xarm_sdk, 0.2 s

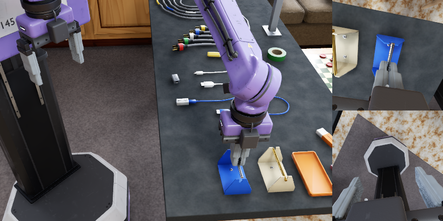R 289 -54 248, 0 0 -100, 0 -100 0, 94. L 647 122 77, 1 -1 -100, -71 -70 0, 5. Camera 847 -355 655, -48 57 -67, 76 65 1
right.set_servo_cartesian([288.6, -53.7, 247.6, -180.0, 0.1, 0.0])
right.set_gripper_position(850)
left.set_servo_cartesian([647.0, 122.4, 77.3, 180.0, -0.6, -45.2])
left.set_gripper_position(43)

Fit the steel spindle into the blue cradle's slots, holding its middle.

right.set_servo_cartesian([288.3, -53.6, 247.5, -180.0, 0.1, 0.0])
left.set_servo_cartesian([646.5, 123.1, 70.2, 180.0, -0.1, -45.3])
left.set_gripper_position(0)
